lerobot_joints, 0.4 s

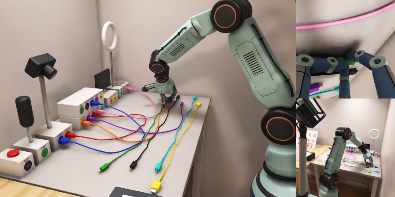R joints 21 13 103 -38 46 97, 440 -295 12, -1 -55 -84, -1 -84 55, 5, tips 0 -7 131, 12 4 145, -12 4 145. Torso joints 51. Base. Camera 149 843 446, 30 -89 -35, -95 -32 -2
{"j1.pos": 20.7, "j2.pos": 12.8, "j3.pos": 103.4, "j4.pos": -37.9, "j5.pos": 46.2, "j6.pos": 96.8, "grip.pos": 3, "thumb_x.pos": 0.0, "thumb_y.pos": -6.9, "thumb_z.pos": 131.4, "index_x.pos": 11.5, "index_y.pos": 3.6, "index_z.pos": 145.0, "middle_x.pos": -11.7, "middle_y.pos": 3.5, "middle_z.pos": 145.1, "t1.pos": 50.7, "forward.pos": 0.0, "left.pos": 0.0, "turn_left.pos": 0.0}

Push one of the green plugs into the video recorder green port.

{"j1.pos": 21.9, "j2.pos": 6.6, "j3.pos": 106.9, "j4.pos": -34.7, "j5.pos": 40.5, "j6.pos": 80.8, "grip.pos": 0, "thumb_x.pos": 0.0, "thumb_y.pos": -5.9, "thumb_z.pos": 131.4, "index_x.pos": -9.3, "index_y.pos": -4.0, "index_z.pos": 131.5, "middle_x.pos": 8.2, "middle_y.pos": -3.0, "middle_z.pos": 133.4, "t1.pos": 50.7, "forward.pos": 0.1, "left.pos": 0.0, "turn_left.pos": 0.0}
